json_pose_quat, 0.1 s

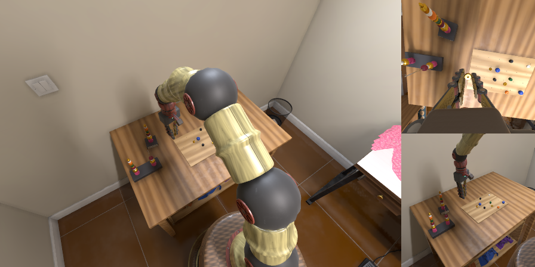R 636 217 185, 0 -1 -100, 56 -83 1, 17. Base. Camera 51 181 977, 57 -11 -81, -18 -98 0
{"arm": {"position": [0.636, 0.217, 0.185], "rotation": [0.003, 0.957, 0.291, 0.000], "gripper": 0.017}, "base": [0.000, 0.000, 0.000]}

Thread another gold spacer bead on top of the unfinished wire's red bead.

{"arm": {"position": [0.608, 0.266, 0.201], "rotation": [0.000, 0.969, 0.249, 0.001], "gripper": 0.008}}
